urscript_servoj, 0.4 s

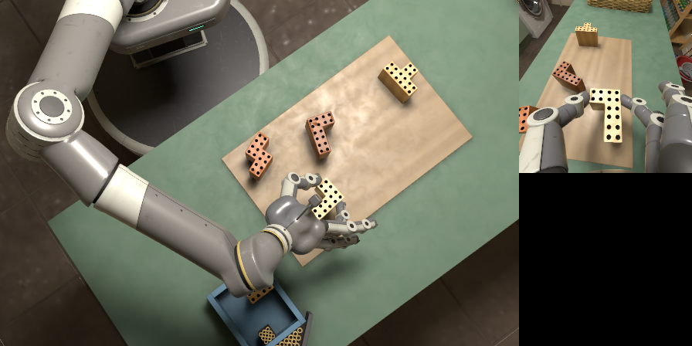R joints 37 63 68 88 -30 77 -25, 594 225 141, -29 69 -66, 92 38 0, 48, tips 0 -38 175, 30 98 175, 0 34 177, -30 100 174. Torso joints 660. Base. Camera 675 68 1355, -14 4 -99, 33 94 -1
servoj([0.6544, 1.0947, 1.1874, 1.5335, -0.5230, 1.3368, -0.4287])
rq_move(175)
set_thumb([0.000, -0.038, 0.175])
set_index([0.030, 0.098, 0.175])
set_middle([0.000, 0.034, 0.177])
set_ring([-0.030, 0.100, 0.174])
set_torso([0.660])
set_base([0.000, 0.000, 0.0000])

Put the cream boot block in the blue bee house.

servoj([0.9039, 0.9538, 1.2446, 1.8258, -0.2930, 0.8409, -0.0205])
rq_move(199)
set_thumb([0.000, -0.011, 0.167])
set_index([0.030, 0.095, 0.176])
set_middle([0.000, -0.007, 0.161])
set_ring([-0.030, 0.095, 0.176])
set_base([0.000, 0.000, 0.0004])
